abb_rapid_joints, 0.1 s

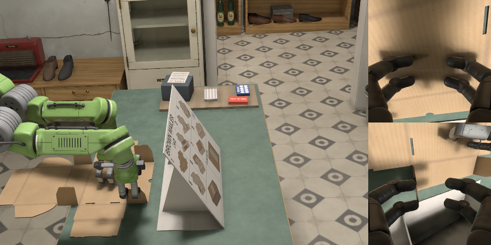R joints 2 35 38 15 62 -107 -58, 654 -98 74, 1 47 -88, 1 88 47, 40, tips 18 -26 128, 18 30 131, -18 30 130, -18 -26 128. L joints -17 17 33 47 40 -118 -47, 565 41 1, 1 -1 -100, 25 97 -1, 46, tips 18 31 131, 18 -31 130, -18 -31 131, -18 31 130. Torso joints 768. Base. Camera 897 -1301 949, -5 87 -49, 100 3 -6
T_ROB_R: MoveAbsJ [1.8,35.2,37.9,14.7,62.2,-106.9,-58.0], vmax, fine, tool0;
T_ROB_R: g_MoveTo 40.4;
T_ROB_R: Set_thumb [18.1,-26.1,127.8];
T_ROB_R: Set_index [18.4,30.3,130.9];
T_ROB_R: Set_middle [-18.4,30.5,130.3];
T_ROB_R: Set_ring [-18.4,-25.6,127.8];
T_ROB_L: MoveAbsJ [-17.5,16.7,33.3,46.6,40.4,-118.1,-47.2], vmax, fine, tool0;
T_ROB_L: g_MoveTo 46.1;
T_ROB_L: Set_thumb [18.2,31.0,130.6];
T_ROB_L: Set_index [18.4,-31.1,130.4];
T_ROB_L: Set_middle [-18.4,-31.3,130.5];
T_ROB_L: Set_ring [-18.4,31.4,130.4];
Set_torso [767.9];
Set_base [0.0,0.0,0.0];

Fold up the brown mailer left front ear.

T_ROB_R: MoveAbsJ [-2.0,37.0,35.5,14.6,58.7,-104.2,-55.9], vmax, fine, tool0;
T_ROB_R: g_MoveTo 42.7;
T_ROB_R: Set_thumb [19.1,-28.5,130.3];
T_ROB_R: Set_index [18.4,30.5,131.0];
T_ROB_R: Set_middle [-18.4,30.7,130.4];
T_ROB_R: Set_ring [-18.4,-29.9,130.9];
T_ROB_L: MoveAbsJ [-17.3,17.2,31.6,45.8,39.9,-116.2,-48.3], vmax, fine, tool0;
T_ROB_L: g_MoveTo 52.2;
T_ROB_L: Set_thumb [18.0,32.0,132.5];
T_ROB_L: Set_index [18.4,-36.6,133.3];
T_ROB_L: Set_middle [-18.4,-30.9,130.3];
T_ROB_L: Set_ring [-18.4,38.2,133.9];
Set_torso [766.7];
Set_base [-0.1,-0.1,0.0];
